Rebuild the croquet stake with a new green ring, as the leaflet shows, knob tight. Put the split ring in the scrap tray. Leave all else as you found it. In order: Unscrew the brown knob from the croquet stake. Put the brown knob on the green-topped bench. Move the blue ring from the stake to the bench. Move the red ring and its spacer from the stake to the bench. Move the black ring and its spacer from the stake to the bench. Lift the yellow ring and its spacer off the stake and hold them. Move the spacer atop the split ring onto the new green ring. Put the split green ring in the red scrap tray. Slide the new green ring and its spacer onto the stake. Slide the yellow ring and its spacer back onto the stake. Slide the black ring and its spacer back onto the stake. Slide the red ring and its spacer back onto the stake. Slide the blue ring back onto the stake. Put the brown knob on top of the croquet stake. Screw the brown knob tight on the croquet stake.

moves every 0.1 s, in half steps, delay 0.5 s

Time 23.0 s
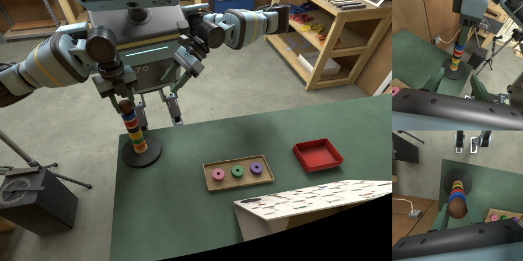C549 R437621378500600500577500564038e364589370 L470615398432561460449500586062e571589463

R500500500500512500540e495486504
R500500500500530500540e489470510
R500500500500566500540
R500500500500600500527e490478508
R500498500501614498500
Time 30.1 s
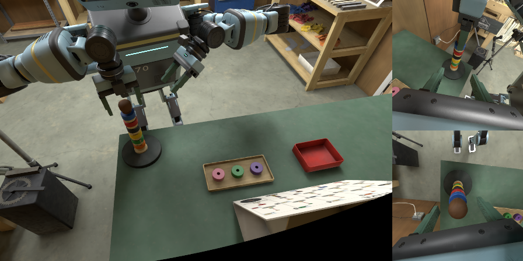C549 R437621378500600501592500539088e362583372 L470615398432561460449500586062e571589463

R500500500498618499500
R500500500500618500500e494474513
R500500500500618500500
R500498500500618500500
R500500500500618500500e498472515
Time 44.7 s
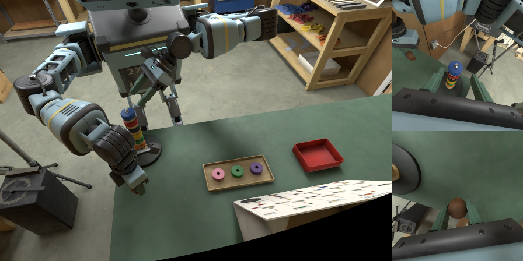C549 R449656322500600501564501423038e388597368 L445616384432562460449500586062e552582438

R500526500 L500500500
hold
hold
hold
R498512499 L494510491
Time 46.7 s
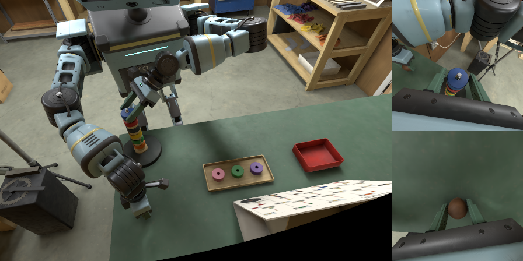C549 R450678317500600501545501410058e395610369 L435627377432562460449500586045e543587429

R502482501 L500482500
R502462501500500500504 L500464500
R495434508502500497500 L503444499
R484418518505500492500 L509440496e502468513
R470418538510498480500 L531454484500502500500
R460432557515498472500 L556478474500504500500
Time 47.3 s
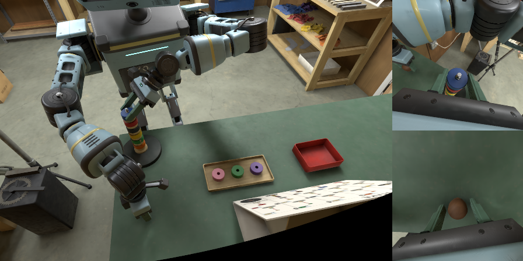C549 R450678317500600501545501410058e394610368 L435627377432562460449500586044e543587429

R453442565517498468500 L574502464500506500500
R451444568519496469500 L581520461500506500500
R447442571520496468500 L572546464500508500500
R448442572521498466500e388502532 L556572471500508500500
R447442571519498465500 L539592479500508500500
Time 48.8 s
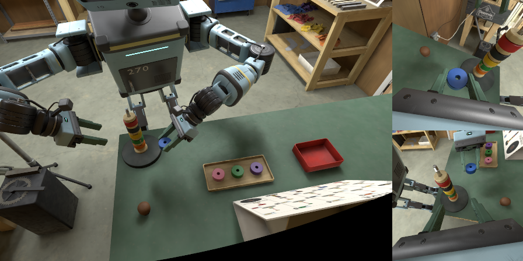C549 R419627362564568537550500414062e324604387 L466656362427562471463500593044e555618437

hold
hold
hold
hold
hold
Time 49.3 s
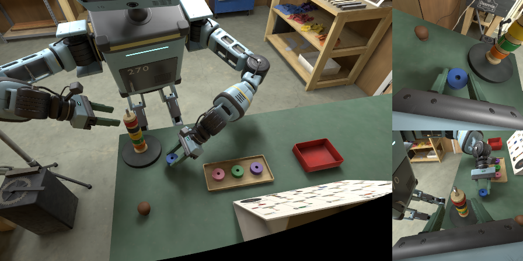C549 R429624374567562540551500414062e324603387 L468672361426562472465500594044e553627438

R508508505 L500512500
R519518512 L500522500
R533534518501500498500 L500526500
R543542522 L501520498
R537536520 L500512500
R524524515 L500504500
R512512507
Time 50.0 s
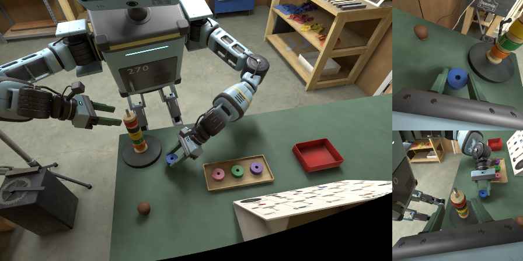C549 R430626374568562540551500414062e325604386 L468675362427562472465500594044e553629438

hold
hold
R500500500500500500466 L500500500500500500518
hold
hold
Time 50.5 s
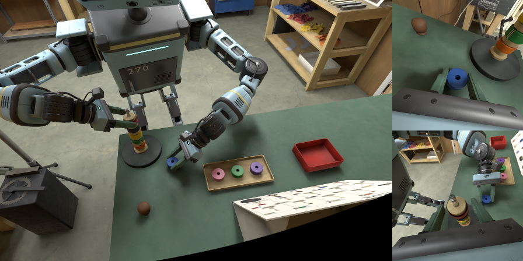C549 R438633379568561541551500414062e329606383 L468678361426562472465500594044e552631438

hold
hold
hold
R500488500 L508486503
R500478500 L515470507
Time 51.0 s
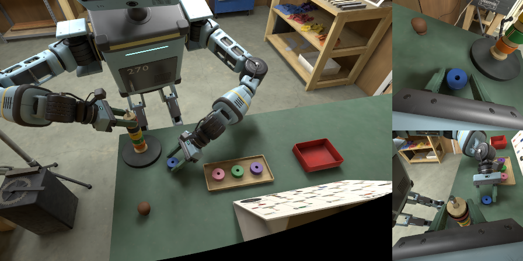C549 R439634379568561540551500414044e329606383 L468678361427562472465500594062e552631438

R500472500 L522446514
R500476500 L522428525500498500500
R500484500 L509420539500494500500
L490422550500492500500e535438524
L477424556500492500500
L471426558502492501500
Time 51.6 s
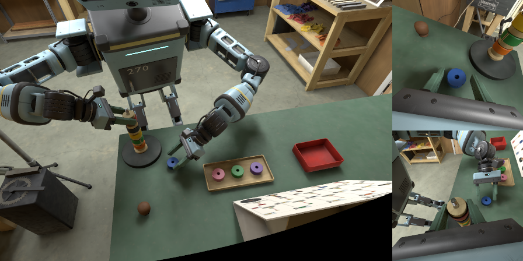C549 R439631379568561540551500414044e329606383 L470674362427562472465500594062e554629439

L470426559502490501500
L470428559500490500500
L471428558500490500500
L472434553502492501500
L477450540502494501500
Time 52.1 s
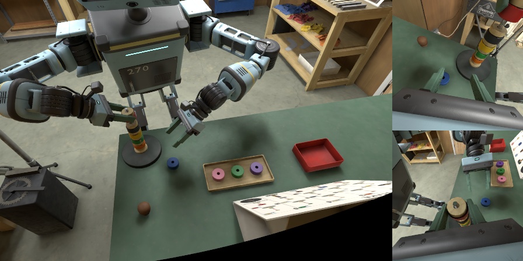C549 R439628379568561540551500414044e330605382 L468651376429562466458501591062e563612446

L487470525502496501500e498470503
L494486513500498500500e499484502
Re497496501 Le499492502
L500502500
hold
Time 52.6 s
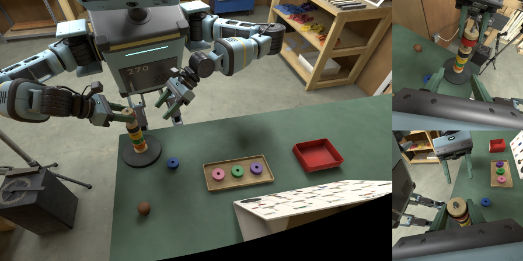C549 R439628379568561540551500414044e330605382 L461633390432562460450501587062e565599449

R500500500 L497504498
R500484500 L486502492
R498464499 L472502485
R499442497 L450504471
R501428494 L434506462
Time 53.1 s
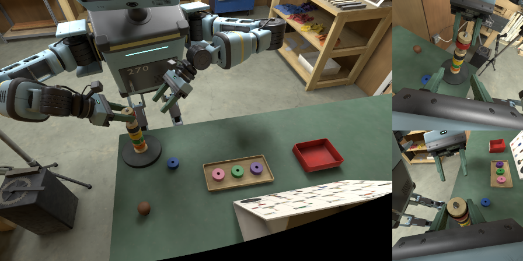C549 R439628379568561540551500414044e330604382 L460631391432562460449501586062e565596450

R506444471 L441506466
R513472445 L460504477
R523496425e538494477 L481502488
R527514411e547500473 Le495492497
R523542418e546516475
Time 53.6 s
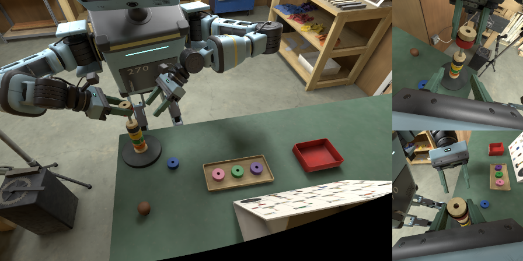C549 R439619379568561541551500414044e330602382 L452632387432562460449501586062e561596443

R518570433e532530482
R513592452e522538488
R510600464e517540492
R509600470e515540495
R508604472e518544494
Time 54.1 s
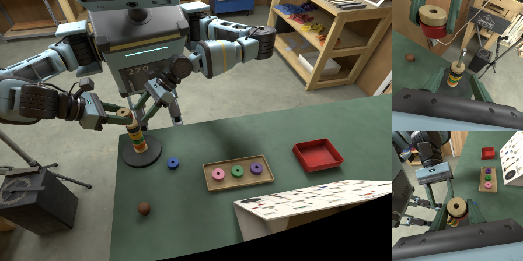C549 R444615361568561541551500414044e340599377 L445633382432562459449501586062e553596435

R508604472e522546495
R508602472501502498500e524546496
R507600478e526546495 L500498500
R504600486500500500500e522544499
R503574492
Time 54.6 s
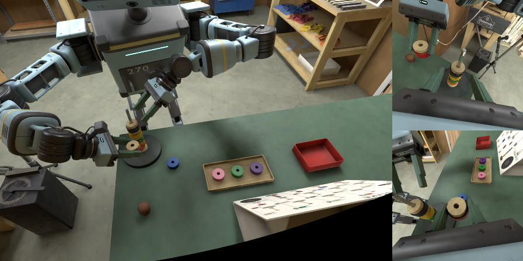C549 R447640350568561540551500414044e347609373 L445633382432562460449501586062e553596435

R502548497
R500524500
hold
hold
hold
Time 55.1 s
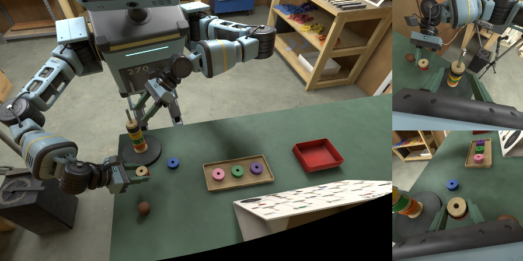C549 R448669344569560541551500414044e354623372 L445633382432562460449501586062e553596435

R500512500 L492510495
R500524500 L481520488
R500528500 L468534480
R501522498 L459542475
L462538478
R500504500 L476526485
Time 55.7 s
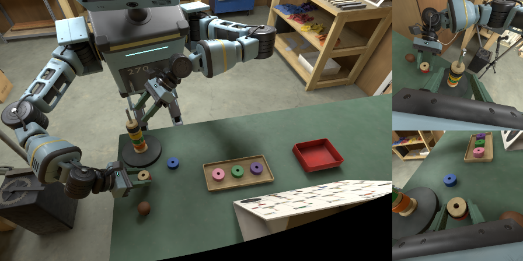C549 R448672344569561540551500414044e355624372 L445633382432562459449501586062e552596434

L490512494
hold
hold
R500500500500500500518 L500500500500500500466
hold
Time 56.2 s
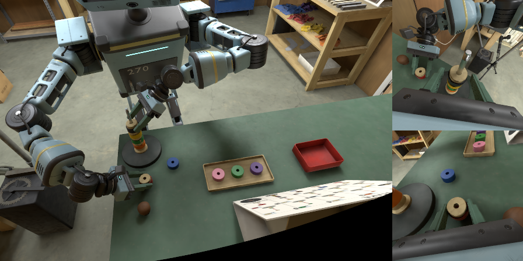C549 R448677344569561540551500414044e356627372 L437641377432562460449501586062e545602428

hold
hold
hold
hold
R492484495 L501482498e497478501
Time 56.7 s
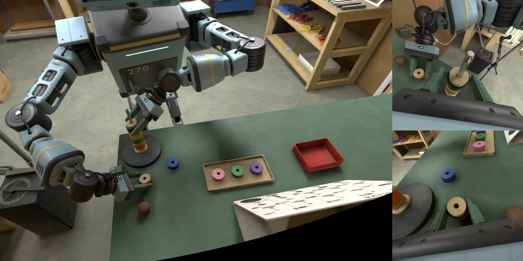C549 R448677344568561540551500414050e356627372 L435643377432562460449501586056e544603427

R480464490 L501460498e501468503
R464438494 L500430500e500454504
R448424503 L500410500e499448506
R437418522 L500396500
R432428545 L504404500
R432434557 L520432505
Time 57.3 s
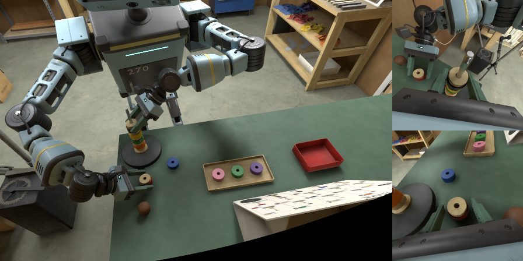C549 R448676344568561540551500414062e355626373 L435642377432562460449500586044e544602427

R433434559 L545464511e535484531
R441434565 L574488518
R455440569 L592506522
R493456571e463474529 L588538522
R529470570e486482510 L574568518
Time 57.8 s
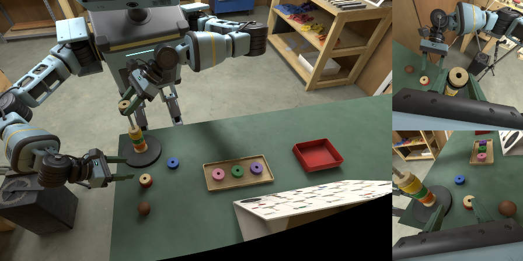C549 R432656349569561540550500414062e335616379 L436617377432562460449501586044e544588430

R544486554 L554590512
R538498533 L537598509
R522502514500500500500 L531606507e522550525
R507500504 L529604506
L529604506
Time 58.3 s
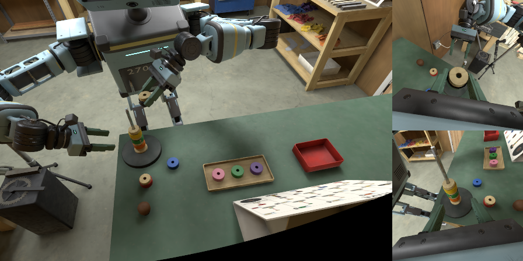C549 R422642365569561540550499414062e322610389 L454617381432561459449501586044e558592441

R500500500 L529604506
L525602506e507548519
L518598504e502544513
L511576502e497536505
L504552500
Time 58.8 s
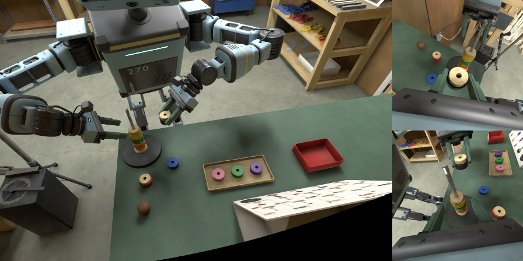C549 R429640373569561540550500414062e324609387 L465643384432562460450501586044e566606449

L500526500
hold
hold
L500500500
hold
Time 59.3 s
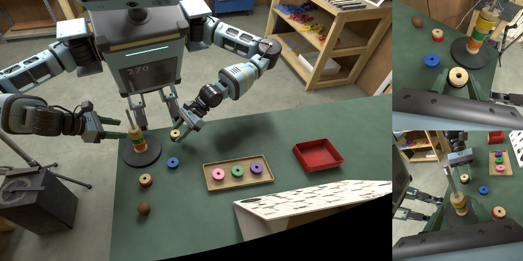C549 R429640373569561540551500414062e324609387 L471669386432562460450500586044e567619454

R505506503 L500506500
R512514507 L499518502
R524526515 L499526502
R538538522 L500524500
R542542524 L500516500
R531532519 L500508500
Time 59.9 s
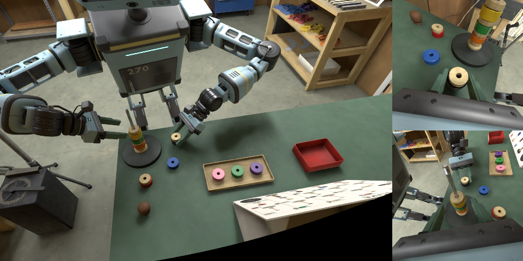C549 R430641374569561540551500414062e324609387 L471673386432562460450501586044e567622454

R517518511
R507508504
hold
hold
R500500500500500500466 L500500500500500500518
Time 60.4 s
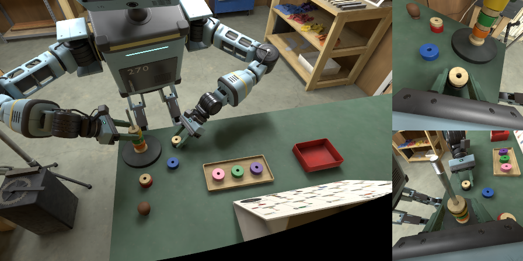C549 R438649378568561540551500414062e328612384 L470678386432562460450500586044e566624454

hold
hold
hold
hold
hold
hold
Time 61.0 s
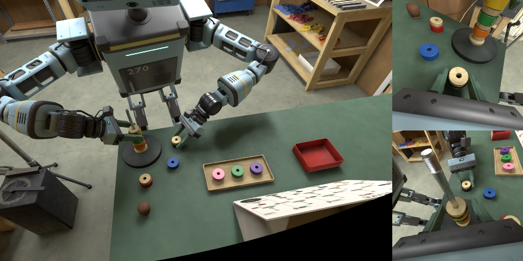C549 R439650379569561540551500414057e329613383 L470678386432562460450501586046e566625454

hold
R499488497 L508484503
R499472497 L515464509500500500495
R501450498 L517436515e521456520
R501434498 L509416520
R499426497e501466498 L484404518
R499424497 L457408513
R499424497 L433416501
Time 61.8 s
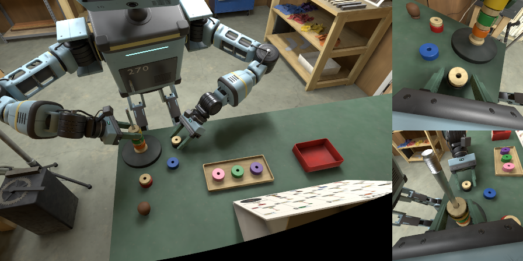C549 R439650379568561540551500414044e329613383 L471677386432562460450500586062e567624454

R499426497 L424428490
R499426497 L413450477e445474421
R498430496 L412472467e437482419
R486448489 L431488467
R469468481 L455498474
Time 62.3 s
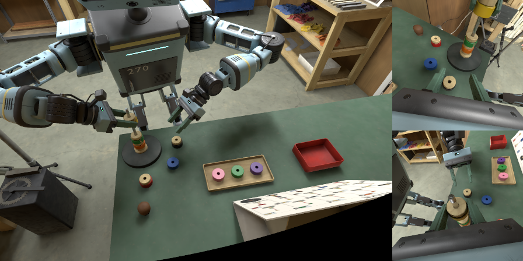C549 R439633379568561540551500414044e329607383 L469655390432562460449501586057e569612455

R453482473e474496519 L478498486500500500500
R442496469e472496523
R438500464
R436502463
R436500463
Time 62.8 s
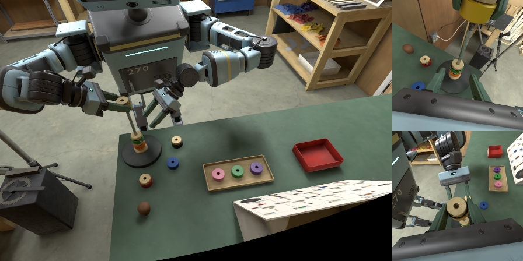C549 R438616378568561540551500414044e330601382 L448644384433562460449500586057e556607437

R439500465
R456500473
R471500482
R486500492 L500500500
hold
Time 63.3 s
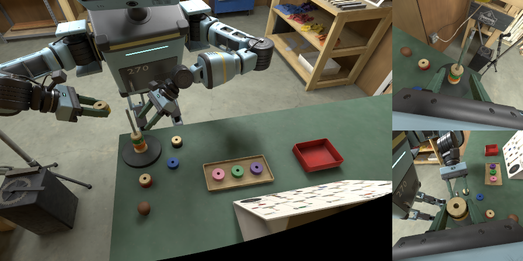C549 R421613368569561540551500414044e322602389 L445644382433562460449500586057e553607434

R500500500
hold
L498502499
L492510495
L483520489
